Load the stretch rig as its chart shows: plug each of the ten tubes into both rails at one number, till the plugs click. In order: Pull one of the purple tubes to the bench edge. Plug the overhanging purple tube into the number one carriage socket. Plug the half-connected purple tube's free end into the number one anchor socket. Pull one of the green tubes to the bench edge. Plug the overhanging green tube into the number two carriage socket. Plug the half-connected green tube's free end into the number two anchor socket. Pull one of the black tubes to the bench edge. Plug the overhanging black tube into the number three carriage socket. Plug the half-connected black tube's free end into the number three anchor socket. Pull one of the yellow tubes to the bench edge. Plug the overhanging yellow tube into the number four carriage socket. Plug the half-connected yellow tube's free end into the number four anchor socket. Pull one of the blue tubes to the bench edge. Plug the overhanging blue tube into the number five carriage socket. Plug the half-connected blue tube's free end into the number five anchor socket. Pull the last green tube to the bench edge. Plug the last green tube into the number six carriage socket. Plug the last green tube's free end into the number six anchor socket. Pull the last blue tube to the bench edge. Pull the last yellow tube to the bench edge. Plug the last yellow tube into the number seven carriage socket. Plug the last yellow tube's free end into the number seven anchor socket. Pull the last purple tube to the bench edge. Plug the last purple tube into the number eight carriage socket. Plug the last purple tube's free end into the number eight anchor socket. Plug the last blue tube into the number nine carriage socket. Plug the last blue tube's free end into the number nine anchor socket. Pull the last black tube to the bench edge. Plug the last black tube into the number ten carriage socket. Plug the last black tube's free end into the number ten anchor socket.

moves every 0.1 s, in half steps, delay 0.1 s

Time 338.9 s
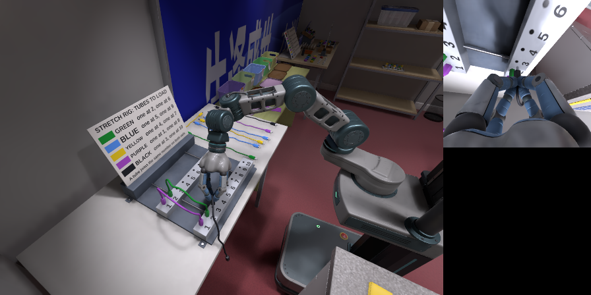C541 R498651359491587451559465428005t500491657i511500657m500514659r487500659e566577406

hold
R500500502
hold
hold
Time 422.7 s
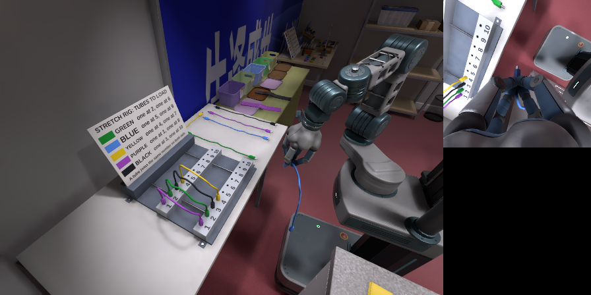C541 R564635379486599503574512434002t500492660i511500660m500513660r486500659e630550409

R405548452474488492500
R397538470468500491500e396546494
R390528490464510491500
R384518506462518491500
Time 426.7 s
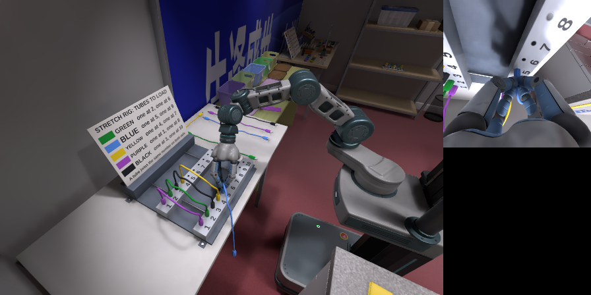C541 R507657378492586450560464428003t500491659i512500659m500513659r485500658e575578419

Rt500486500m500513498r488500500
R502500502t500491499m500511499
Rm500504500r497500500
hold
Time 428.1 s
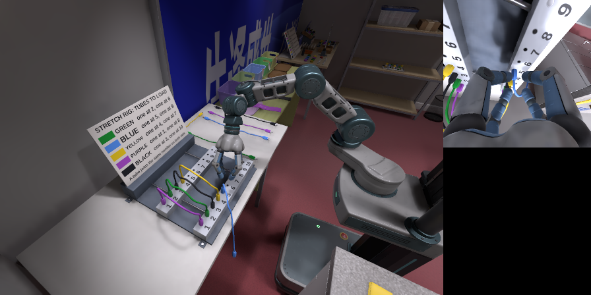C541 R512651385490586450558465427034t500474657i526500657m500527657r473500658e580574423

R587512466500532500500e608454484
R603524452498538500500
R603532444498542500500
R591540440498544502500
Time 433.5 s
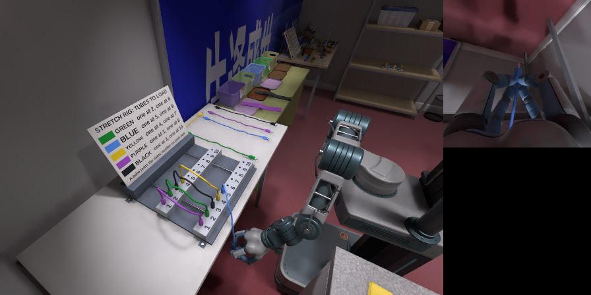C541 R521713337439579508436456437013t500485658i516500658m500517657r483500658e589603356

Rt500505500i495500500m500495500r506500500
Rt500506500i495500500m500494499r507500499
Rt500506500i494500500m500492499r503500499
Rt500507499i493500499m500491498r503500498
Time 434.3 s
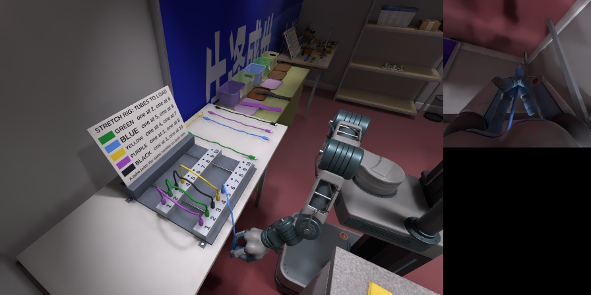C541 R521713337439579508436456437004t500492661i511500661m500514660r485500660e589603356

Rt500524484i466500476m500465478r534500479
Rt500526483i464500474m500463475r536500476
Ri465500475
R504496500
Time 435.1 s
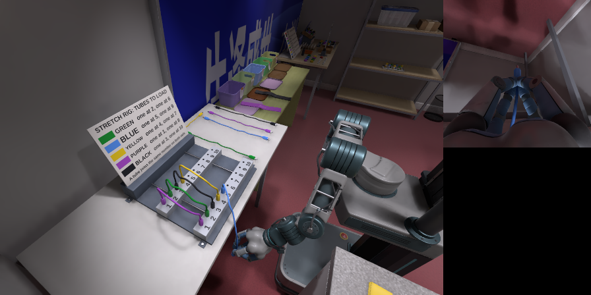C541 R523711337439579508436456437001t500492660i509500660m500512660r487500659e591600356

R554424511500496498500e549428529
R552412525502490496500e551416549
R547398545502482494500e541394567
R539388561502476490500e536378593
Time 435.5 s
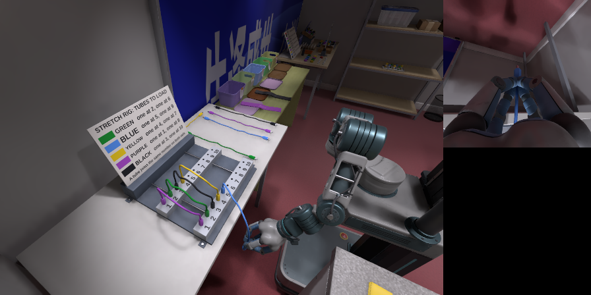C541 R535693340439579504439457434001t500492660i509500660m500512660r487500659e603580366

R533378573502472490500
R529376581502470490500
R519380584502472492500
R499390582500474492500
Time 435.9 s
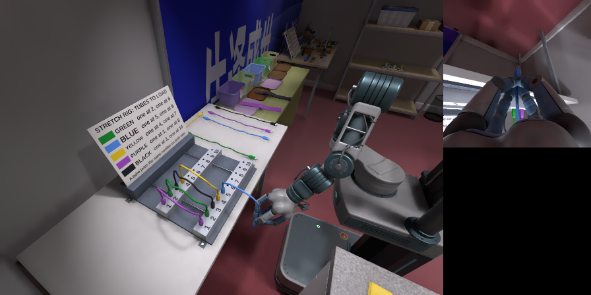C541 R542668355444583493451461422001t500492660i509500660m500512660r487500659e614557391

R471400581500480494500
R443412581500486496500
R413428580500492498500r534500477
R393442578
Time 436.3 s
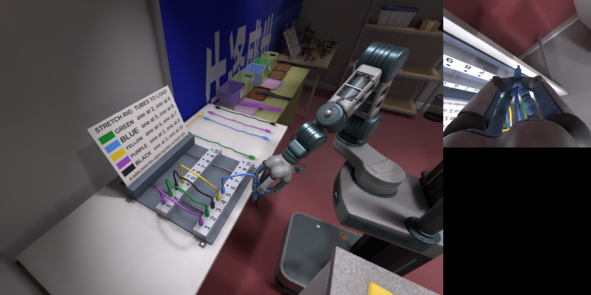C541 R535649371448585486460462417001t500492660i509500660m500512660r487500659e620551407

R383456572500498500500
R379470564
R377484556500500500500
R375498546502500498500e402546504
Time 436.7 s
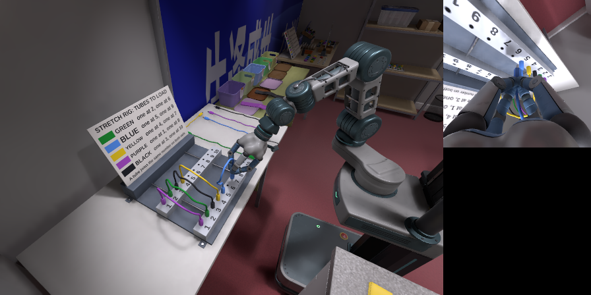C541 R511640385449585485461462416001t500492660i509500660m500512660r487500659e605555410

R377510540
R379518536500502500500
R383522532500502500500
R400528526
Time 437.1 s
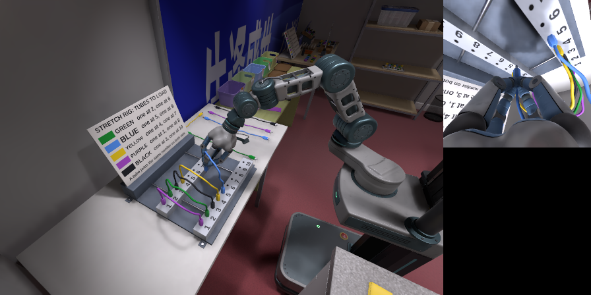C541 R489642393451586486460464416001t500492660i509500660m500512660r487500659e589564411

R438538517500500500500
R472538506
R492522500
R498506498
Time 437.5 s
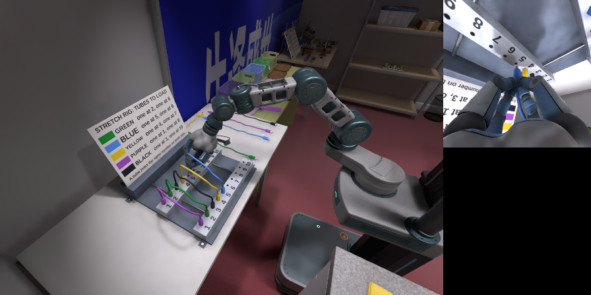C541 R474650397452587486460464416001t500492660i509500660m500512660r487500659e574573411

hold
hold
R500502500
R496508502
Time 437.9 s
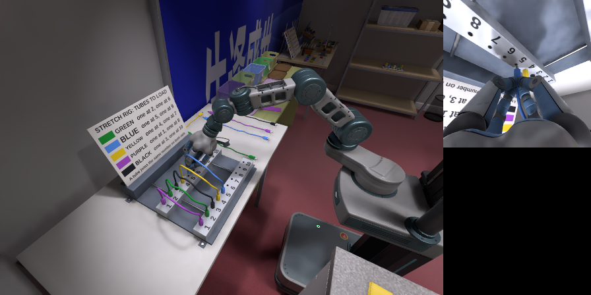C541 R474650397452586486460464416001t500492660i509500660m500512660r487500659e574573410

R490516504
R488516500
R490514498
R496514498
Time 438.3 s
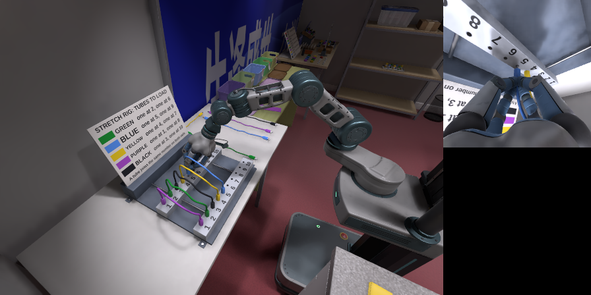C541 R472653397452587486460464416001t500492660i509500660m500512660r487500659e573575410

R500518500
R502524500
R502532500
R502536500t500523486i470500479m500468479r530500481
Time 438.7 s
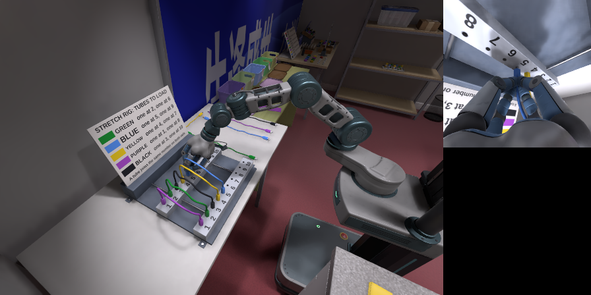C541 R472656397451586486460464416001t500492660i509500660m500512660r487500659e571577410

R504540500t500519489i475500484m500474484r525500486
R502538500t500515492i481500489m500479489r519500490
Rt500511495i487500493m500485493r513500494
hold
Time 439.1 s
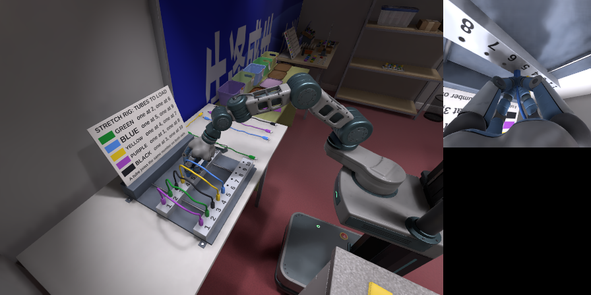C541 R472658397450585486461463416002t500492660i510500660m500513660r487500659e571577410

hold
R500518500
R500506500
R500496500
R500490500
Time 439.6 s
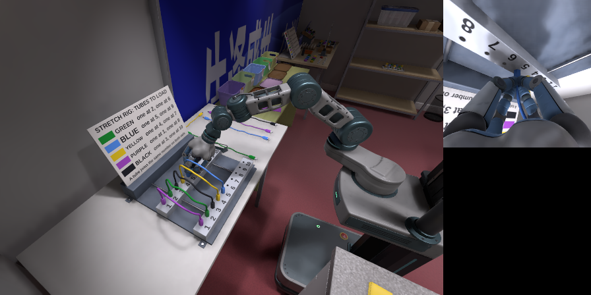C541 R472657397451586486461463416002t500492660i511500660m500513660r487500659e572577410

R500492500
Rt500512493i484500491m500483491r515500492
Rt500513493i483500491m500482491r517500492
Rt500514493i482500490m500481490r518500491
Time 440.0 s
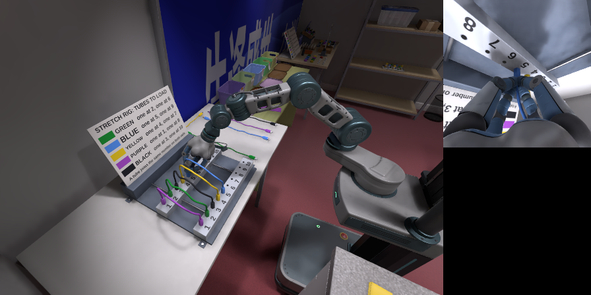C541 R472656397452587486460464416002t500492660i510500660m500513660r487500660e571576410

Rt500515492i480500489m500480489r519500490
Rt500512493i484500490m500483490r516500491
Rt500500496i496500495m500495494r505500495
Rt500489498i511500498m500509497r492500498
Rt500484499i515500498m500513497r487500498
Rt500486500m500513498r487500499
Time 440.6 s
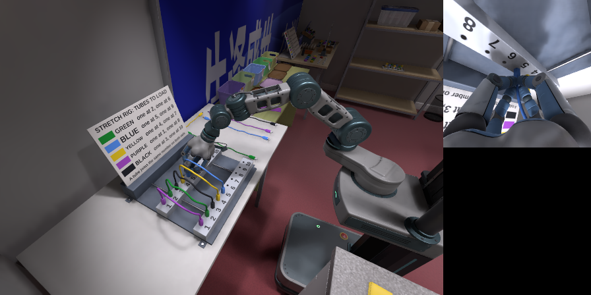C541 R472656397452587486460464416012t500486658i515500658m500517658r483500658e571576410

Rt500491500m500511499r492500500
Rm500508499r497500500
hold
Ri501500500m500502500
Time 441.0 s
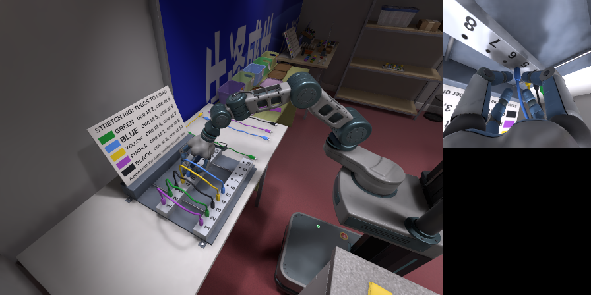C541 R472656397452586486460464416037t500474658i526500657m500530656r473500657e572576410

hold
R506492504m500499501
R518478514
R530464521m500498501
R536460523m500498501
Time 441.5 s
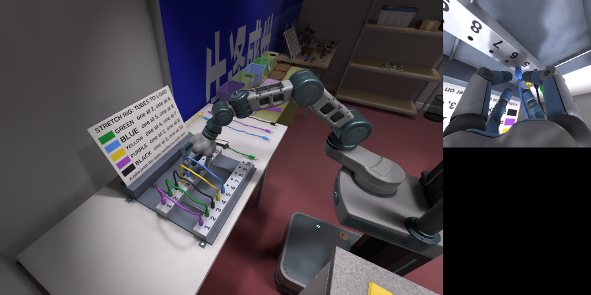C541 R475653399452586486460464416036t500474658i526500657m500529657r473500657e573575411

R548454521500498502500e554468521
R566448517498496504500m500498500
R586438514496494506500
R602432510496492508500
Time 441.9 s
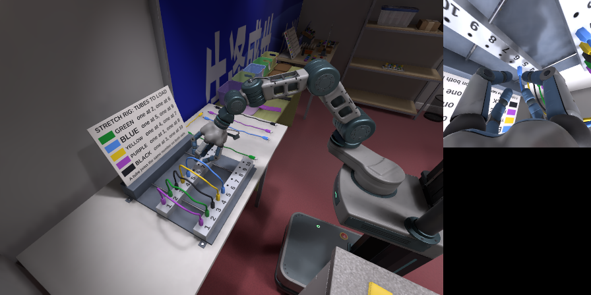C541 R486643403450585485462463415034t500474658i526500657m500527658r473500657e585567415

R608432508496492510500
R606434506496492510500
R588446504496494506500
R560464503498494502500
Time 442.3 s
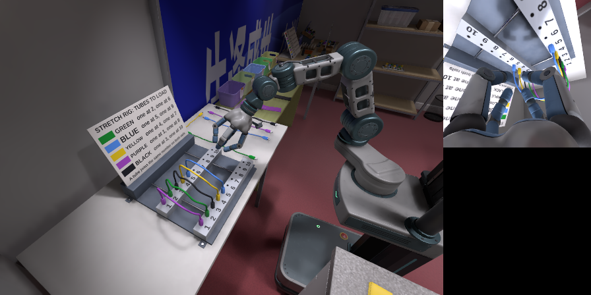C541 R509627405443580480470458414034t500474658i526500657m500526658r473500657e614554420

R534480501
R514492500500498500500
hold
hold
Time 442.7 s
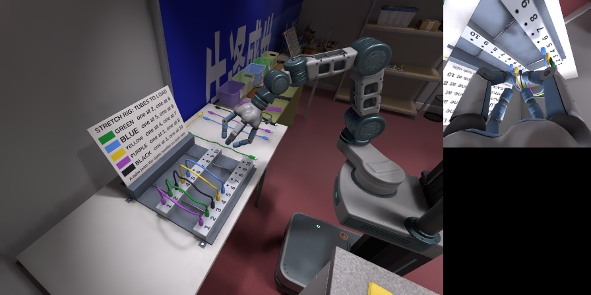C541 R514625405443580479472457414034t500474658i526500657m500526658r473500657e619552420

hold
Rt500497501i505500502m500503501r495500502
Rt500480505i520500505m500519505r478500506
Rt500460505i566500500m500543505r435500500
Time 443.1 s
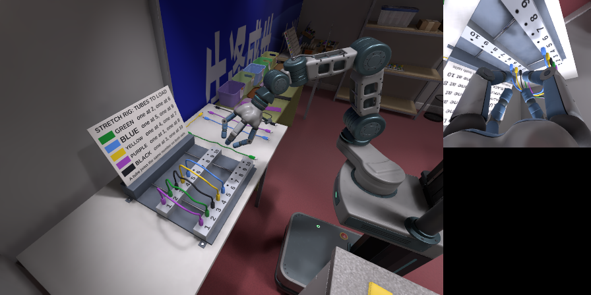C541 R514625405443580479472457414037t500472659i529500658m500528658r471500658e619552420

Rt500446500i577500490m500557500r424500490
Rt500453494i566500482m500548495r436500482
Rt500472494m500530494r464500484
Ri516500490r483500490
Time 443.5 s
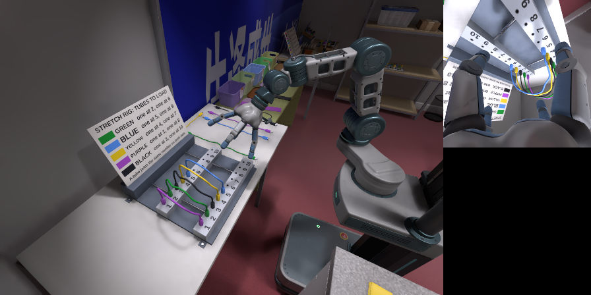C541 R514625405443580479472457414153t500413659i606500651m500585660r394500651e619552420

Ri513500490r487500490
Ri510500491
R504508506498504496500t500512500m500489500r493500494
R514520516496512488500
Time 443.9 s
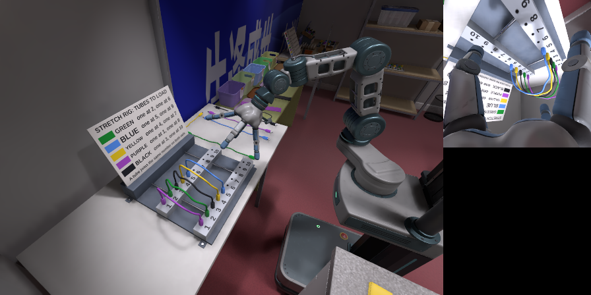C541 R514625405444580479471457415160t500410658i622500639m500591658r378500640e619552420

R522532526494516482500t500511499m500489499
R524534528494518480500t500510499m500490499
R524534528494520480500t500511500m500490500
R522534526494520480500t500512500m500488500
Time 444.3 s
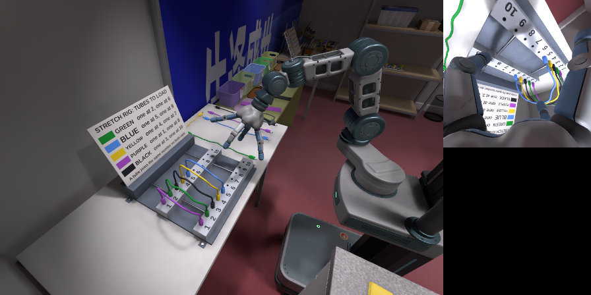C541 R519632411452586482454458422131t500426657i624500638m500576658r376500638e618553421

R524534526496520480500t500513500m500488500
R524534528498522480500t500512500m500489500
R524534528498522480500t500512500m500489500
R524536528498522482500t500512500m500488500
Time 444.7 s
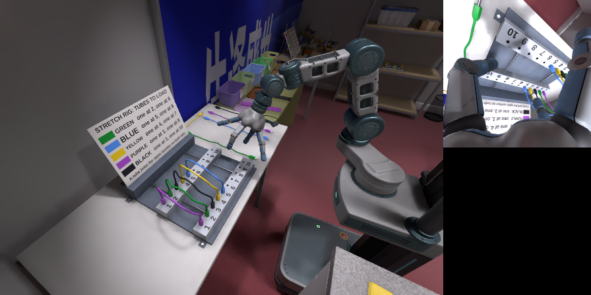C541 R525639416463592486437464431102t500441657i624500638m500563658r376500638e615553422

R522534528498520482500t500512500m500488500
R524534528498522482500t500512493m500488500
R522534526500522482500t500512483m500488494
R524534526500522482500t500512475m500488485
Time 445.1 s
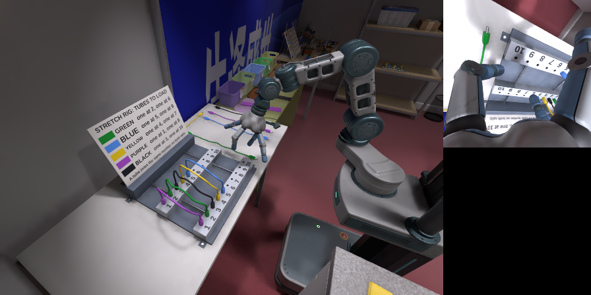C541 R529646422471595489424471441075t500456653i624500638m500550658r376500638e613554423

R522534526500522482500t500512478m500488478
R524534528502522482500t500511486m500488475
R522534528502522484500t500510495m500489483
R524534528502524484500m500490490
